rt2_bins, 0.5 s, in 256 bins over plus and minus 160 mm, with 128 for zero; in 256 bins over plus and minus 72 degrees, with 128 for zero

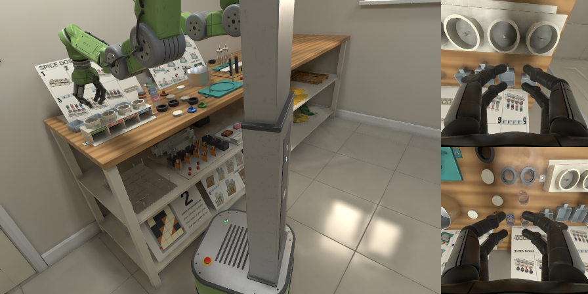R 503 -281 1082, 10 -4 -99, 33 94 0, 27, tips 18 -22 147, 18 21 147, -18 21 147, -18 -21 147. L 615 30 985, 18 -5 -98, 31 95 1, 26, tips 18 21 146, 18 -21 146, -18 -21 146, -18 21 146. Base. Camera -269 740 1333, 36 -77 -53, -93 -36 -9

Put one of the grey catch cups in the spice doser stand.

0 128 128 128 128 128 128 201 128 128 128 128 128 128 128 128 128 128 128 128 142 106 75 128 128 128 203 128 128 128 128 128 128 128 128 128 128 128 128 128 128 128
